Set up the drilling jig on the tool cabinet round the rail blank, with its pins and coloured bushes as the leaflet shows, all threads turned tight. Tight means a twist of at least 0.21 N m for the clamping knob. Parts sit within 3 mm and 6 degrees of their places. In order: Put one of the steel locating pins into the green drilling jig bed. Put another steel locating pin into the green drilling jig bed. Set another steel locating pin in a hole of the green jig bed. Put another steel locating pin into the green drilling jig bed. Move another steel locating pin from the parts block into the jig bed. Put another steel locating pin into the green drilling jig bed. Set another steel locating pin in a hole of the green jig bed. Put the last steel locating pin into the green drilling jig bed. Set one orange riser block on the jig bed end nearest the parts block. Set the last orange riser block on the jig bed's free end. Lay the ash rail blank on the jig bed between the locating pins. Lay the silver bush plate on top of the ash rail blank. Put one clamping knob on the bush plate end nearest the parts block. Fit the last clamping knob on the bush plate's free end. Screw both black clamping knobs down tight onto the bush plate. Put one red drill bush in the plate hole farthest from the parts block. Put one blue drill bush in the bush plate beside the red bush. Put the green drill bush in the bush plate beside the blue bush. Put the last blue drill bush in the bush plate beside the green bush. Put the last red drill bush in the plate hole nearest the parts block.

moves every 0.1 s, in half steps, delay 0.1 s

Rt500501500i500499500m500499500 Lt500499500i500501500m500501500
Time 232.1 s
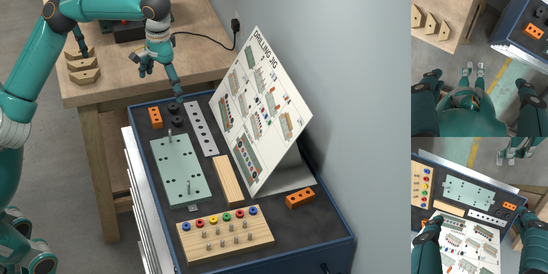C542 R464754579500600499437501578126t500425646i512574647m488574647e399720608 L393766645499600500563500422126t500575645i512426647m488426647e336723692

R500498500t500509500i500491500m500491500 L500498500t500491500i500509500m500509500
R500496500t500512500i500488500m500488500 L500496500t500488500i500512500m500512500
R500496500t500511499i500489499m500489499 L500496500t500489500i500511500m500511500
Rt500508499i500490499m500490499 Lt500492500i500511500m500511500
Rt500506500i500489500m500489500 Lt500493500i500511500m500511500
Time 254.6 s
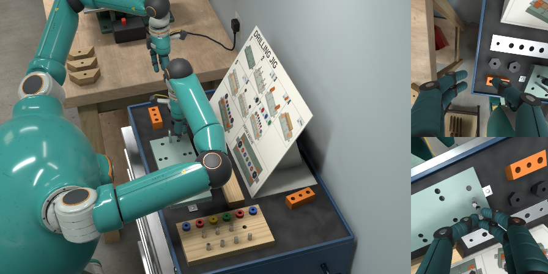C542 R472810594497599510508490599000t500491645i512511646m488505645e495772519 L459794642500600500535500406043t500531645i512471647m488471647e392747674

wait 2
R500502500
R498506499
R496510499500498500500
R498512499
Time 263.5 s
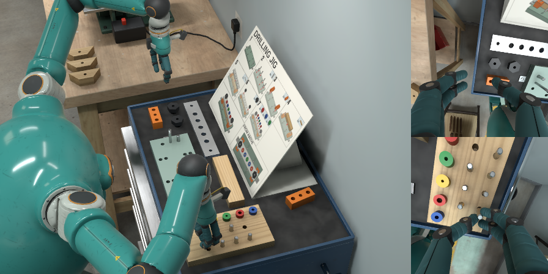C542 R490809496509599494558490419000t500490645i512510647m488504645e463758428 L459794642500600500535500406043t500531645i512471647m488471647e392747674

R471478563500508500500e564506548
R462488583501508502500e579506568
R457492592501510502500e585504586
R455496594500510500500e581498600
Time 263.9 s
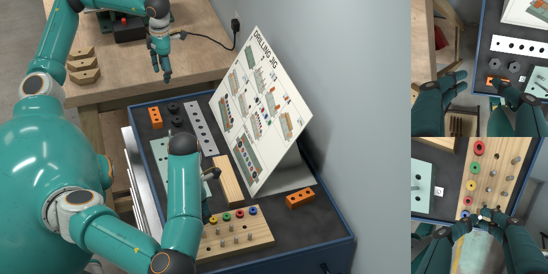C542 R483805510508599494553490416000t500490645i512510647m488504645e474759438 L459794642500600500535500406043t500531645i512471647m488471647e393747674

R459496595500510500500
R461498595499510502500
R464496596501510502500
R466496599502510501500
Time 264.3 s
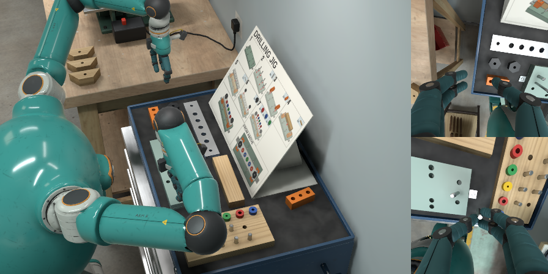C542 R473804533508599492546490412000t500490645i512510647m488504645e493758468 L459794642500600500535500406043t500531645i512471647m488471647e392747674

R468496599502510501500e523484618
R470496600502510501500e512482613
R472496598502510501500
R474496599500510500500
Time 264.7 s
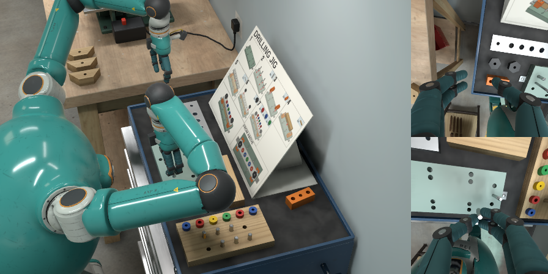C542 R467803552507599492540490409000t500490645i512510647m488504645e496755487 L459794642500600500535500406043t500531645i512471647m488471647e393747674

R476496601500510500500
R476496601502510501500
R474496599502510501500
R475500595502510501500
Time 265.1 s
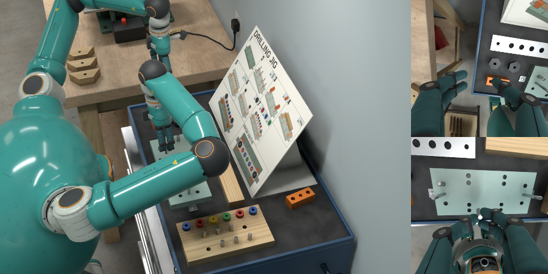C542 R462802574507599491533490406000t500490645i512510647m488504645e494754511 L459794642500600500535500406043t500531645i512471647m488471647e393747674

R479504588502508499500
R486518562502506499500
R490532537502504501500
R496534514
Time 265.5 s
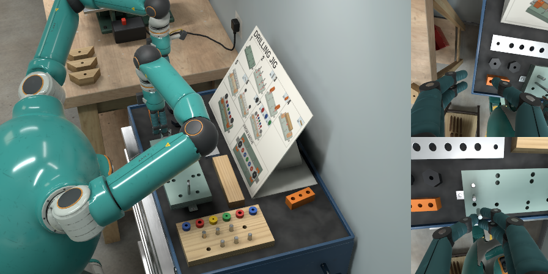C542 R457806591506599491527490404000t500490645i512509647m488504645e487755529 L459794642500600500535500406043t500531645i512471647m488471647e393747674

R499528502
R500520500
R500510500
R500504500
